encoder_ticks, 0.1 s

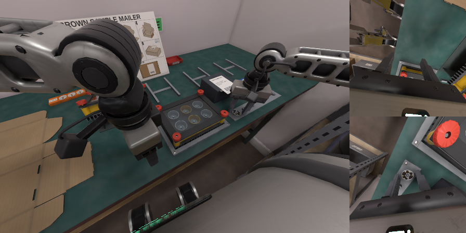R joints 74 93 -80 124 -92 85 70, 311 -390 26, 0 0 -100, 63 78 0, 42. L joints 104 12 -88 123 104 -86 -149, 254 -14 108, 0 -1 -100, 98 17 0, 70. Torso joints 264. Base. Head -23 50. Camera 111 -30 373, 59 -25 -77, -39 -92 0
2894,3106,1141,3456,997,3017,2843,42,3231,2182,1043,3443,3228,1067,348,70,264,0,0,2048,1790,2616

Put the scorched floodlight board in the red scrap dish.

2889,3105,1137,3455,992,3009,2845,42,3231,2182,1043,3443,3228,1067,348,70,264,0,0,2048,1790,2616
